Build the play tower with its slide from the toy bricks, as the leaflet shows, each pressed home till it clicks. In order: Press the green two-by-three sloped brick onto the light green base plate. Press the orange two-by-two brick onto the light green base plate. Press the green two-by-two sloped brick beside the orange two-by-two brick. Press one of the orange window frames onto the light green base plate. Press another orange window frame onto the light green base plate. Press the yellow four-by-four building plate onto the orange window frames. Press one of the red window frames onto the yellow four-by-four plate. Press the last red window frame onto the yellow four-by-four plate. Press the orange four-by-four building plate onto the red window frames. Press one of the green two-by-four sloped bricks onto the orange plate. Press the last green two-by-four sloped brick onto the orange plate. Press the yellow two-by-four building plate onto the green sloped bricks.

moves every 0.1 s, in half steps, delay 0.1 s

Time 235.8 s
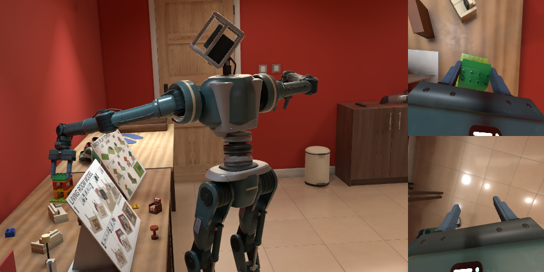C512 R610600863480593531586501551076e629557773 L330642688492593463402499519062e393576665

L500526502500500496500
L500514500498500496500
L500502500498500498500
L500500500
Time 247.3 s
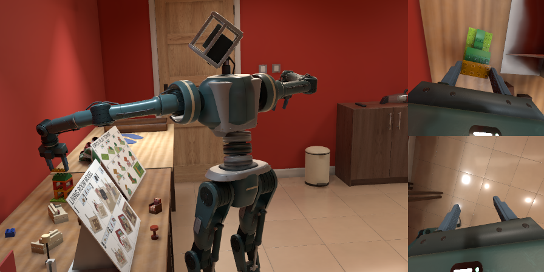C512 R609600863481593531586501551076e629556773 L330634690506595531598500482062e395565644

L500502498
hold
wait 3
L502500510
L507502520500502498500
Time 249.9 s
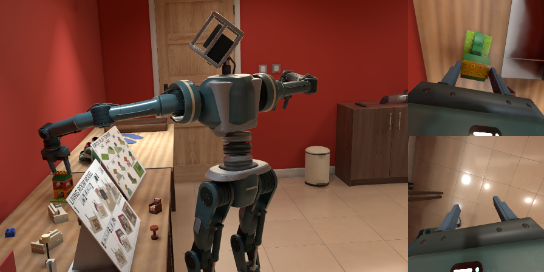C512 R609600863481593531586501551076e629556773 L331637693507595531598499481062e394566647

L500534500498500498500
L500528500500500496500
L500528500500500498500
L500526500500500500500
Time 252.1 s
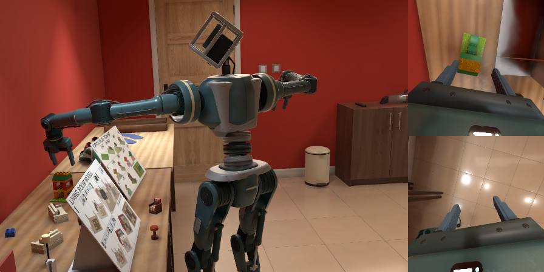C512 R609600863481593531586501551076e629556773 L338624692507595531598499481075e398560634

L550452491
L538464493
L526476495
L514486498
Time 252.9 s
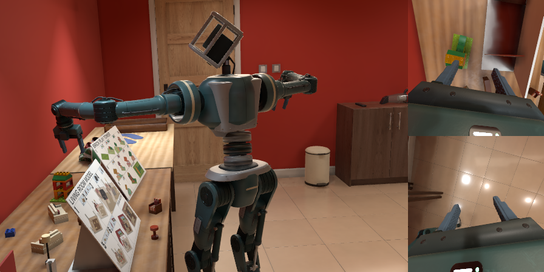C512 R609600863481593531586501551076e629556773 L349613690507595531598499481075e403558625

hold
hold
hold
hold
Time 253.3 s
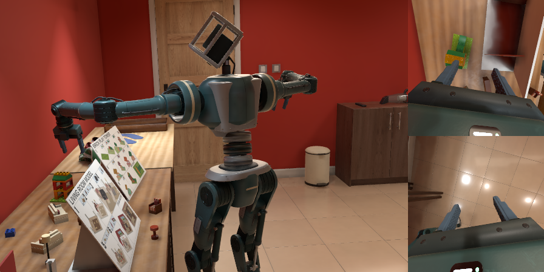C512 R609600863481593531586501551076e629556773 L349613690507595531598499481075e403558625

hold
hold
hold
hold
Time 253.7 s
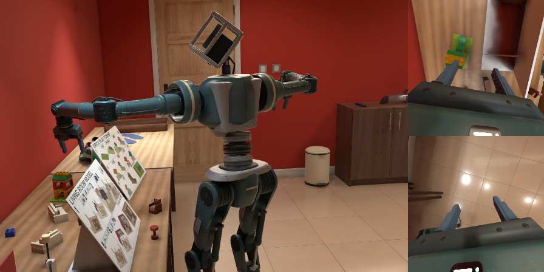C512 R609600863481593531586501551076e629556773 L349613690507595531598499481075e403558625

done
